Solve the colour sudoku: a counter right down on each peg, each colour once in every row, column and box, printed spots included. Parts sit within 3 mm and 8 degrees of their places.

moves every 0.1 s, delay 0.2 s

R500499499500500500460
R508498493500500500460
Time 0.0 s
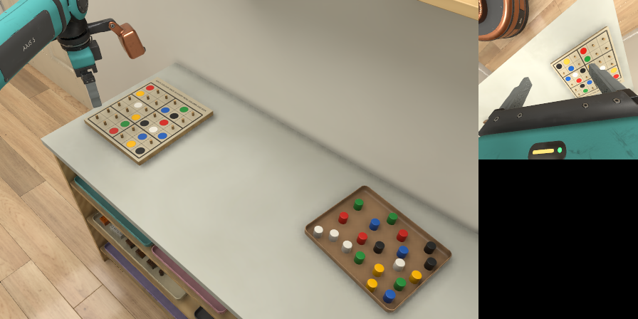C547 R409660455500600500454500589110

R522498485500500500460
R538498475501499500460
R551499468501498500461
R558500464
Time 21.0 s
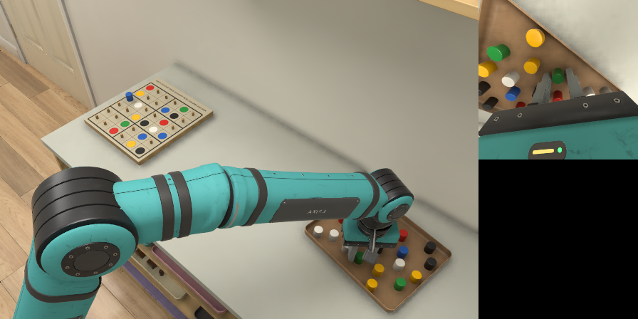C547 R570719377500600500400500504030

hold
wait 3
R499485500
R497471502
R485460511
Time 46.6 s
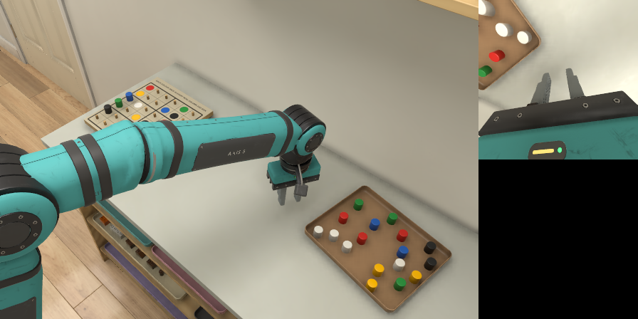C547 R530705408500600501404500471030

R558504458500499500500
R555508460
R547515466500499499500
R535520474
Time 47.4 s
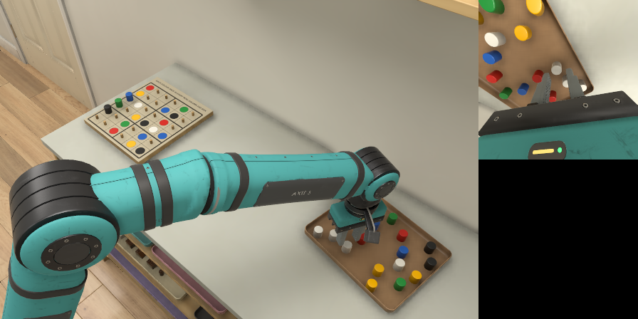C547 R564712384500600500405500469030

R500499500500500500500
hold
R499500500
R499507500
R498515500
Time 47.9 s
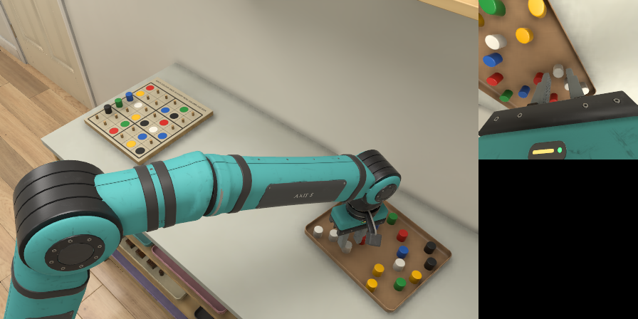C547 R564713384500600500405500469030

R499518500
R499515500
R499509500
hold
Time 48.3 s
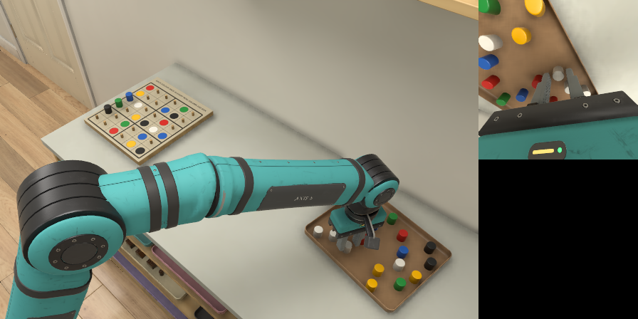C547 R564717384500600500405500469030

hold
R499499499500500500482
hold
hold
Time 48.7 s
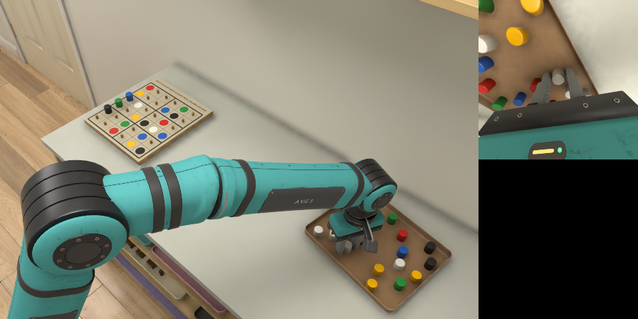C547 R564720384500600500405500469030

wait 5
R499498501
hold
hold
R499499500
hold
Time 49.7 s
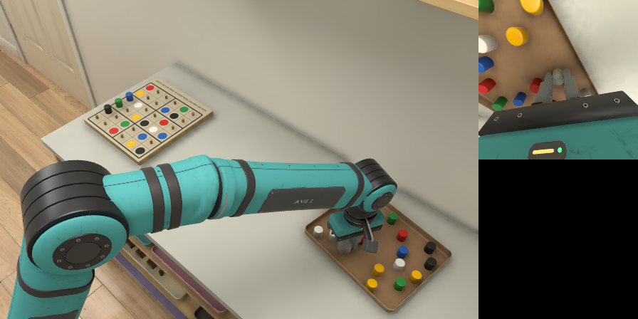C547 R564720384500600500405500469020

hold
R499485500
R496470502
R483460510
R467460520500499500500
R453470530
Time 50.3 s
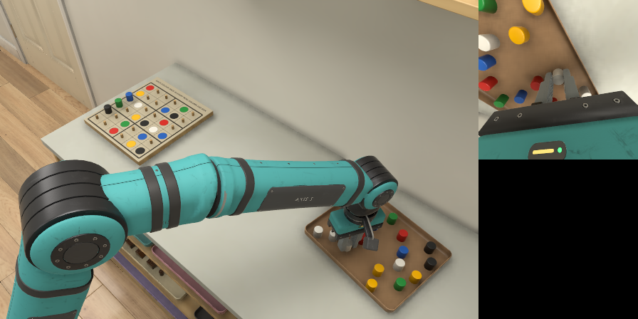C547 R564718384500600500405500469020

R444482536
R439492539500499500500
R438496539
R437498539500498500500
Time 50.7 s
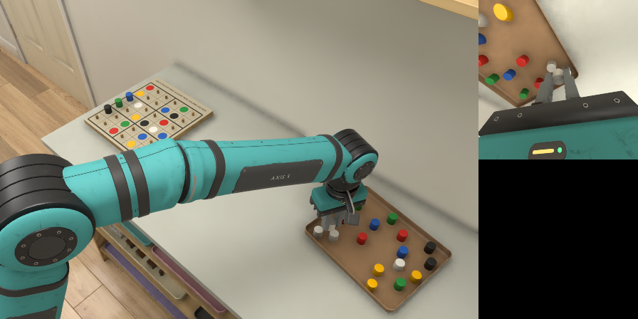C547 R551706393500600500405500468020

R437498539
R437499540
R437499539501499501500
R437499539501499501500
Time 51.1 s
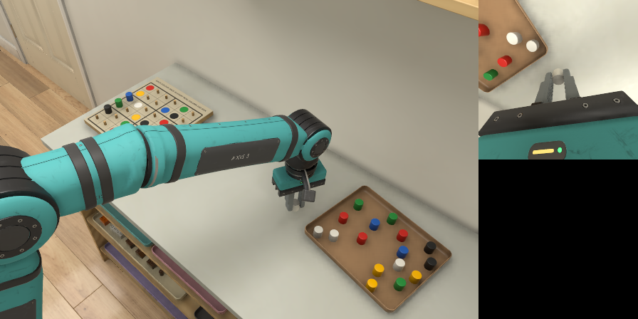C547 R533705404501600499406501467020

R437499539501498501500
R437498540
R437499540
R438498540
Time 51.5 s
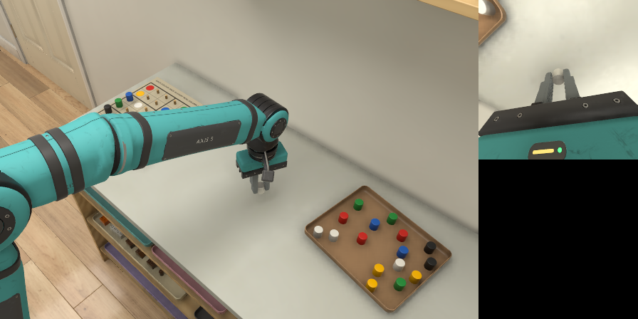C547 R513705417501600500406500466020

R437498539501499501500
R437499539501498501500
R437499539
R438499539
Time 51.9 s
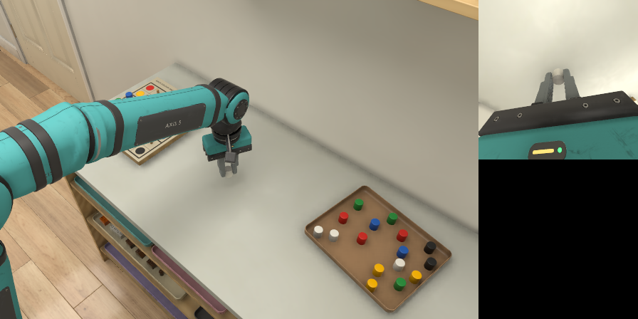C547 R490705432501600500407500464020

R438499539500499500500
R437499539
R437499540500498501500
R437499540
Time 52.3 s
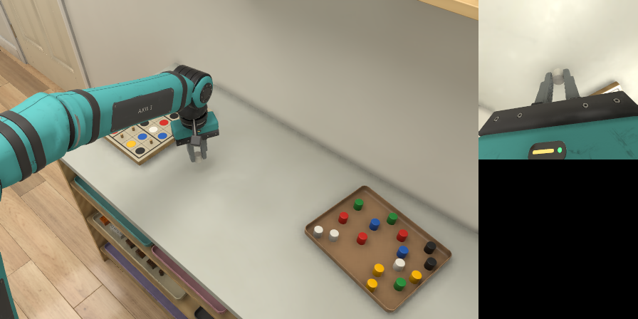C547 R469705445500600500407500463020

R438499540
R437498540501499500500
R437498540501499500500
R437499539
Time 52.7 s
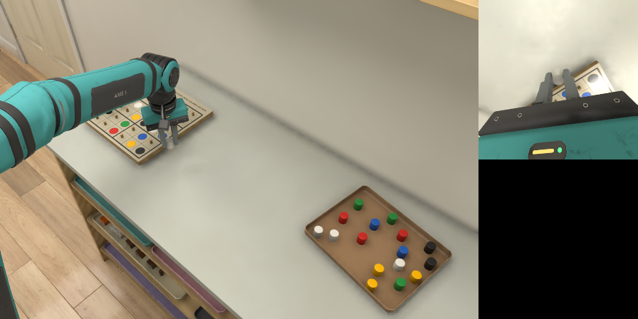C547 R449705458500600499408500461020

R438499539501499501500
R438498540501498501500
R437499540
R437499540
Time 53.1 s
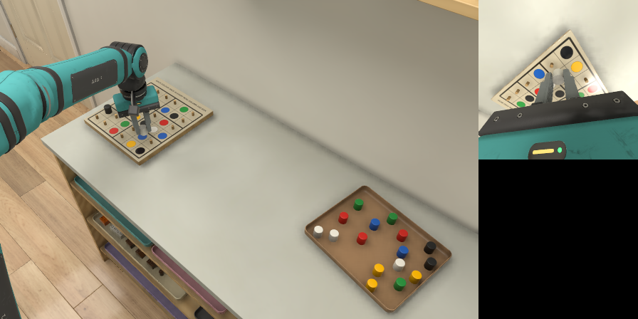C547 R431705469501600499408501460020

R438499539500499501500
R440500538
R443502536
R452506530501499500500
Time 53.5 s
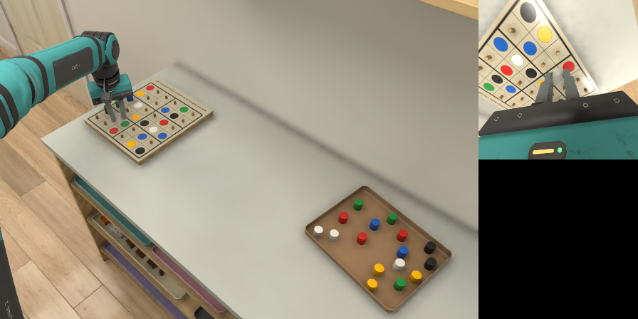C547 R408705484500600500409500459020

R463508523
R478506513
R489503506
hold
